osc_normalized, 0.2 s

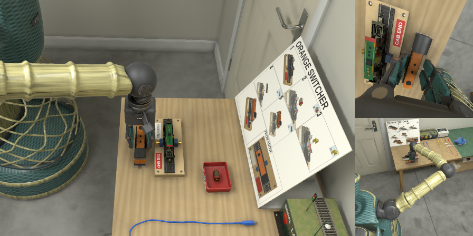R 700 -419 864, 0 1 -100, -98 -22 0, 41. Camera 871 -1079 1715, -7 67 -74, 98 18 7

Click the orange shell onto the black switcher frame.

[-0.005, 0.003, 0.001, 0.000, 0.000, 0.000, 0.98]
